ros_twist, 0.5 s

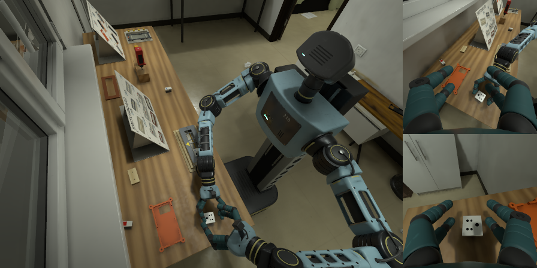R 478 212 78, 16 82 -54, 98 -20 0, 58, tips 19 -37 131, 19 37 131, -19 37 131, -19 -37 131. L 522 257 302, 35 -77 -53, -91 -42 0, 58, tips 19 37 131, 19 -37 131, -19 -37 131, -19 37 131. Base. Camera 658 336 933, -28 -51 -81, -92 38 9

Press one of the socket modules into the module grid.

right_twist: {linear: {x: 0.010, y: -0.001, z: -0.050}, angular: {x: 0.00, y: 0.00, z: 0.00}}
right_gripper: {position: 0.058}
right_thumb: {thumb_x: 0.000, thumb_y: 0.000, thumb_z: 0.000}
right_index: {index_x: 0.000, index_y: 0.000, index_z: 0.000}
right_middle: {middle_x: 0.000, middle_y: 0.000, middle_z: 0.000}
right_ring: {ring_x: 0.000, ring_y: 0.000, ring_z: 0.000}
left_twist: {linear: {x: 0.000, y: 0.000, z: 0.000}, angular: {x: 0.00, y: 0.00, z: 0.00}}
left_gripper: {position: 0.058}
left_thumb: {thumb_x: 0.000, thumb_y: 0.000, thumb_z: 0.000}
left_index: {index_x: 0.000, index_y: 0.000, index_z: 0.000}
left_middle: {middle_x: 0.000, middle_y: 0.000, middle_z: 0.000}
left_ring: {ring_x: 0.000, ring_y: 0.000, ring_z: 0.000}
cmd_vel: {linear: {x: 0.000, y: 0.000}, angular: {z: 0.000}}
